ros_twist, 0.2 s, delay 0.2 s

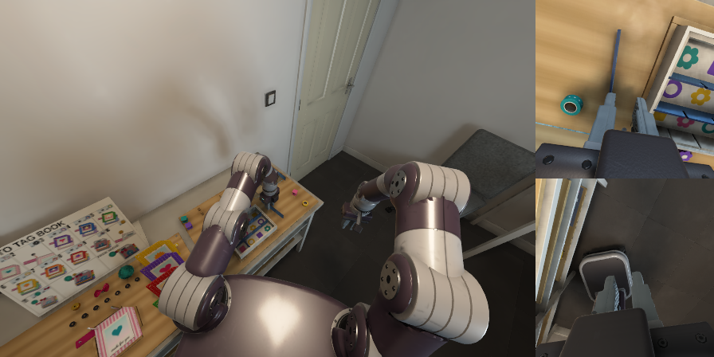R 443 -230 1022, 0 0 -100, 0 -100 0, 20. L 544 122 908, 0 0 -100, -86 52 0, 24. Base. Camera 21 16 1712, 65 14 -74, 21 -98 0

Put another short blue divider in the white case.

right_twist: {linear: {x: 0.000, y: 0.000, z: 0.000}, angular: {x: 0.00, y: 0.00, z: 0.00}}
right_gripper: {position: 0.020}
left_twist: {linear: {x: 0.011, y: -0.006, z: 0.000}, angular: {x: 0.00, y: 0.02, z: 0.02}}
left_gripper: {position: 0.024}
cmd_vel: {linear: {x: 0.000, y: 0.000}, angular: {z: 0.00}}
